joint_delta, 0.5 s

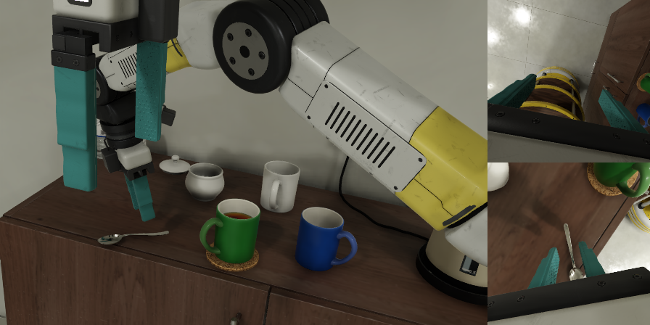R joints 8 57 -27 61 1 67 111, 668 -450 887, -17 -17 -97, -71 71 0, 36. L joints -33 17 -2 87 -7 81 33, 510 -57 1185, 0 0 -100, 0 -100 0, 110. Camera 309 318 1363, 21 -89 -40, -96 -27 11

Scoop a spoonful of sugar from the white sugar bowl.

R624402611611629393358500
